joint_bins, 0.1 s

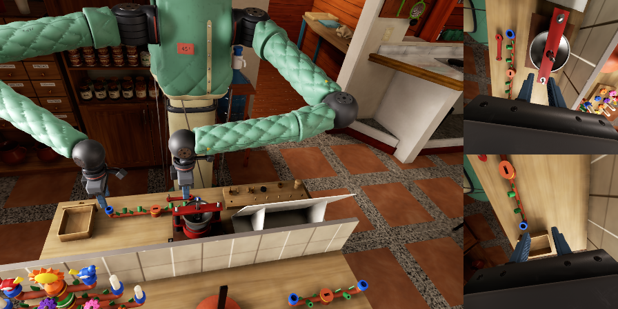R joints 85 71 -114 125 -109 68 -31, 560 -373 212, 0 0 -100, 100 0 0, 43. L joints 80 21 -98 111 76 -82 1, 617 -95 271, 0 0 -100, 100 -1 0, 27. Torso joints 887. Base. Camera 1236 -127 975, -73 21 -65, 21 97 9

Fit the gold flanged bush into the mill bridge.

128 128 128 128 128 128 128 99 128 137 128 137 127 127 128 98 128 128 128 128
